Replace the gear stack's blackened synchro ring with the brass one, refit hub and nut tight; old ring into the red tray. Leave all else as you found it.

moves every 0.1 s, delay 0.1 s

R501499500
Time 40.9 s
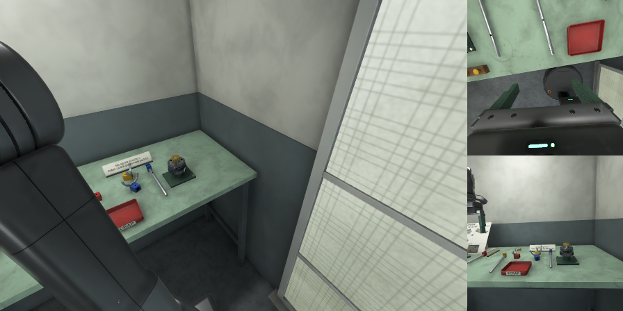C534 R375601334500600500585500553110e450514287

B505501500
B516504500
B531508499
B544511499
B553513499
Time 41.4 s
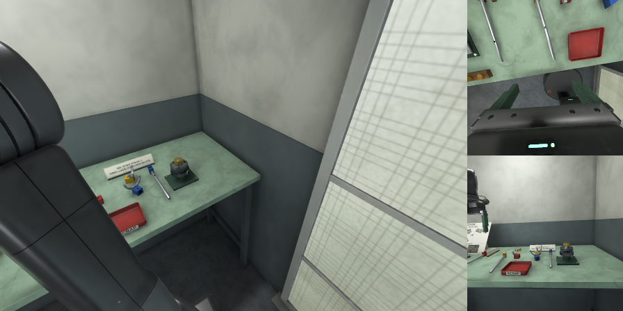C534 R369604338500600500585500553110e445516289

B555513499
B551512498
B541510499
B528507499
B513503500
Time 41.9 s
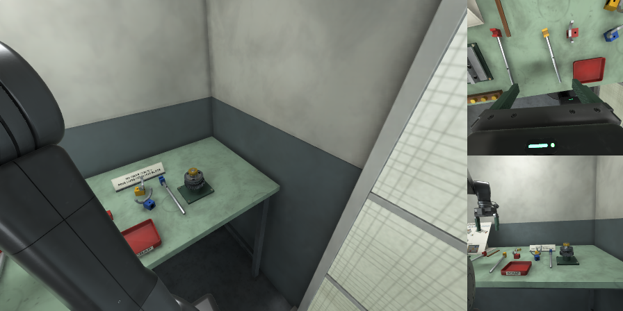C535 R374603335500600500585500552110e449515286

hold
hold
R501500500
hold
hold
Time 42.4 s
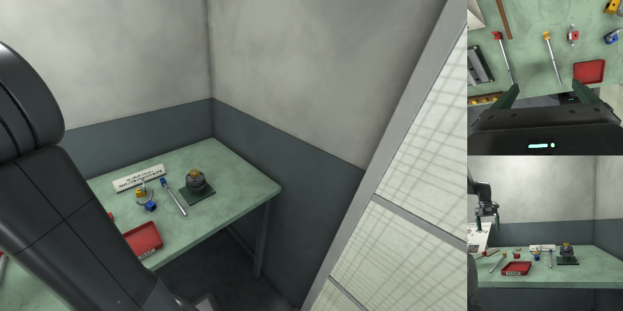C534 R370607334500600500585500553110e444519287

hold
hold
R509499507500508500460
R519500515500516500460
R530500525500520500460
R537499532500520500500
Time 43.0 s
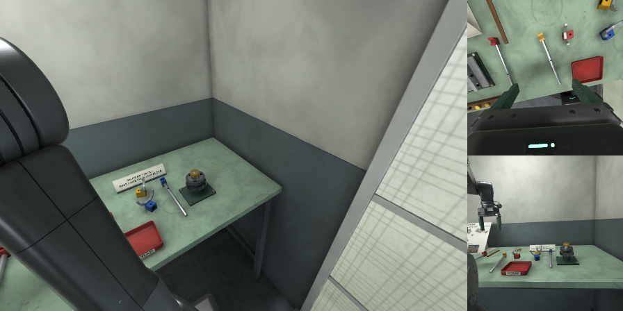C534 R374607337500600500590500543110e446519287

R541499536500520500460
R543500536500519500473
R543500536500519500500
R542499536501520499500
R542499536501520499500
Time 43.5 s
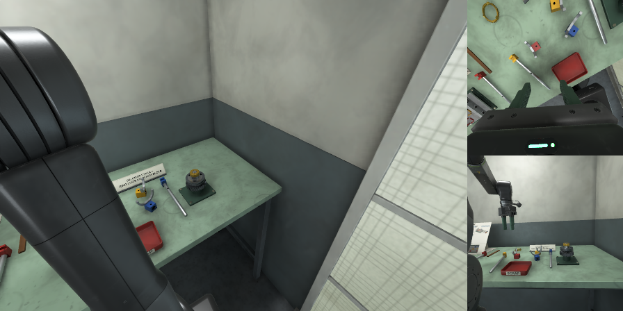C534 R395607355499600499600501508058e452518290

R542500536500520499500
R542500536500519500500
R542500536501519500500
R542499536501520499500
R542499536500520499500
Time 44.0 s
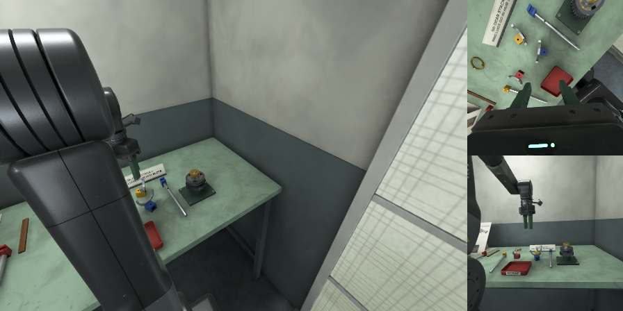C534 R417607374499600500596501472058e455519295

R541500536500519499500
R541500536501519500500
R541501536501520500500
R542503535500520499500
R540510534500519499500
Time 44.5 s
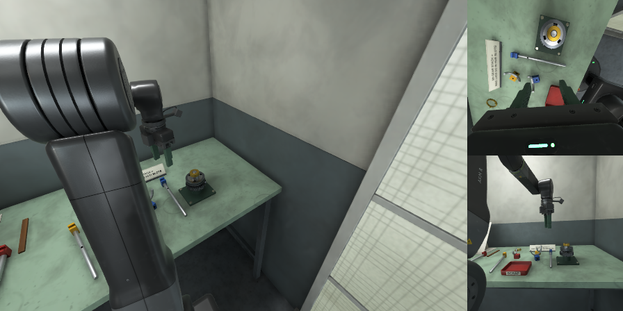C534 R439607394499600500579500439058e456521307

R536519531501519500500
R526529522501520500500
R516533512500518499500
R506525505500511499500
R502512500
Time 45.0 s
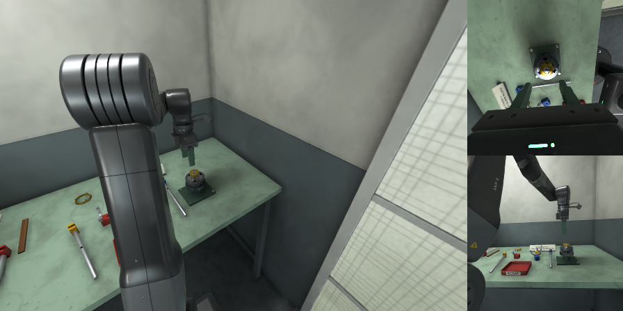C534 R455619408500600499553500415058e457526322

R500503498501501500500
hold
hold
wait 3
R500498498
hold
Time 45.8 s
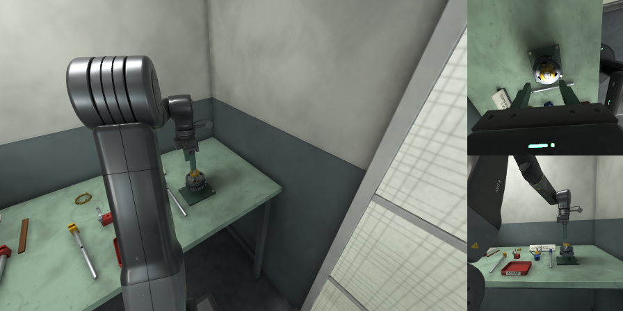C534 R455622408500600500550500413058e457527323

R500499498
hold
hold
R505513499500508500500
R509525499500515500500
R508527498500511500500
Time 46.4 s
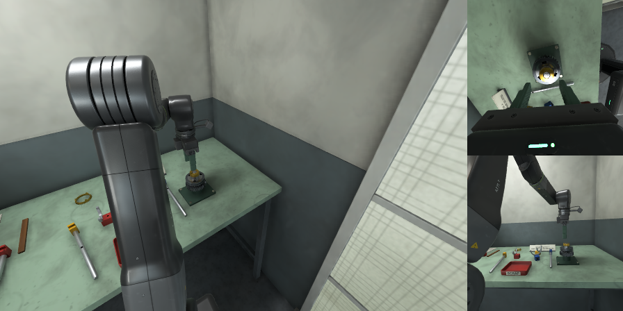C534 R456624408500600500546500411058e457527324

R503520498500504500500
R500513498
R499506499
R500502499
hold
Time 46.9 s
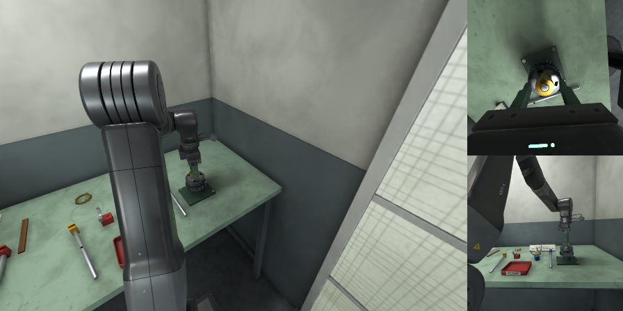C534 R458634408500600500537500407058e457529327

hold
R500499499500500500460
R500499499500500500460
R500499498500500500460
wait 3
R500499499501500500460
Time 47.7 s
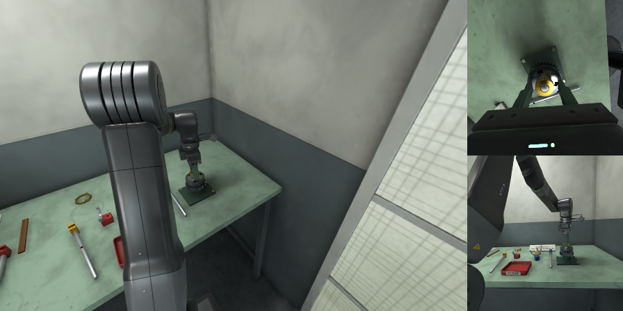C534 R458634408500600499537499407041e457529328

hold
hold
R500499498500500500500
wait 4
R500499498500489500500
R500499498500476500500
R500499498500461500500
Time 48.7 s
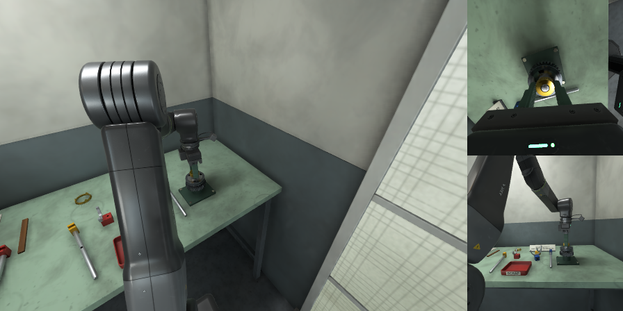C534 R458634408500600500546500411037e457529327

R500499498500450500500
R500499498500444500500
R500499498500443500500
R500499498500443500500
R500499498500444500500
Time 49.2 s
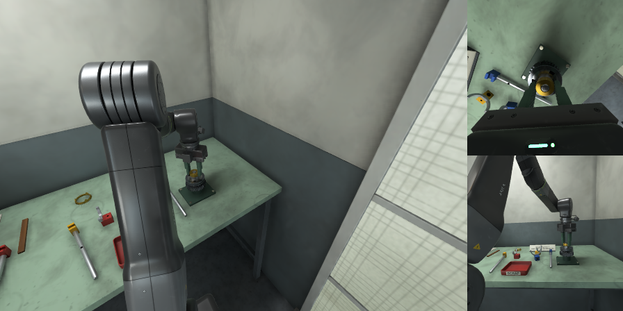C534 R458634408500600500599500485037e457529327

R500499498500444500500
R500499498500443500500
R500499498500443500500
R500499498500443500500
R500499498500444500500
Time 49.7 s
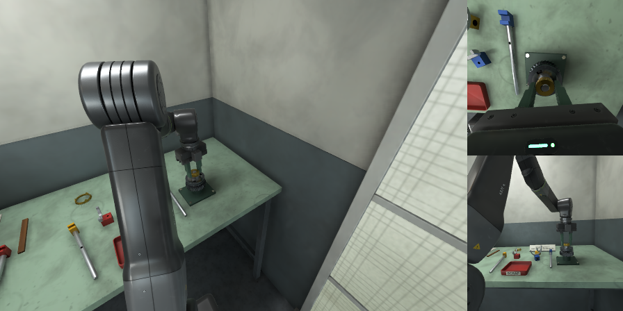C534 R458634408500600500563500577037e457529327

R500499498500444500500
R499499498500443500500
R499499498500443500500
R499499498500443500500
R500499498500444500500
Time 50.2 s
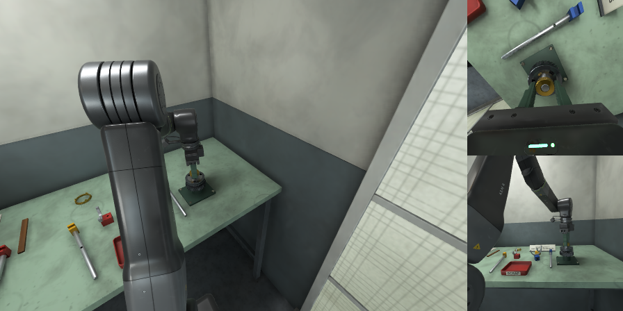C534 R458634408500600500466500594037e457529327

R500499498500444500500
R500499498500443500500
R500499498500443500500
R500499498500447500500
R500499498500467500500
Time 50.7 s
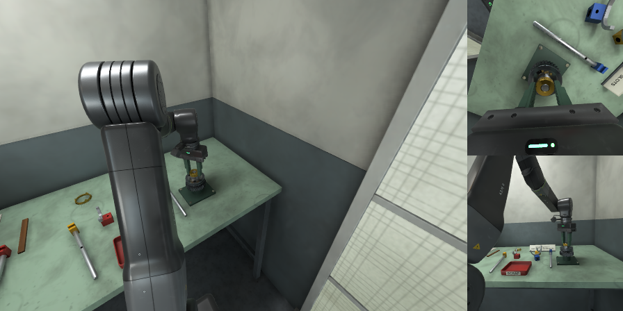C534 R458634408500600500402500519037e457529327

R500499498500487500500
hold
hold
R500499498500501500510
R500499498500501500509
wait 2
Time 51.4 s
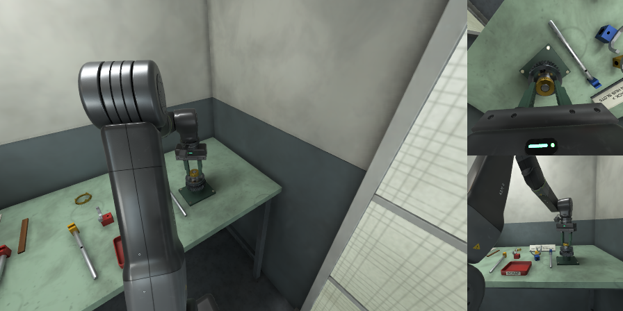C534 R458634408500600500400500498037e457529327

hold
hold
R499499499500504500500
R500499499500523500500
R500499499500543500500
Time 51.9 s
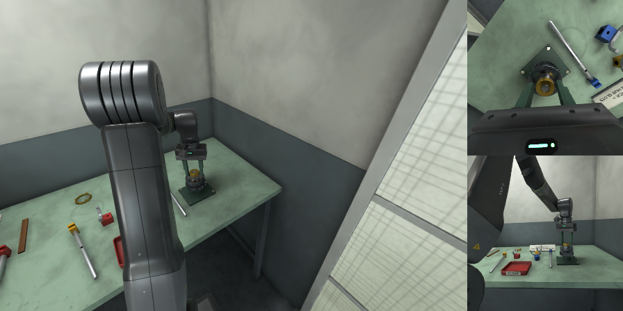C534 R458634408500600500400500501046e457529327

R500499499500554500500
R500499499500556500500
R500499499500556500500
R500500499500556500500
R500500498500556500500
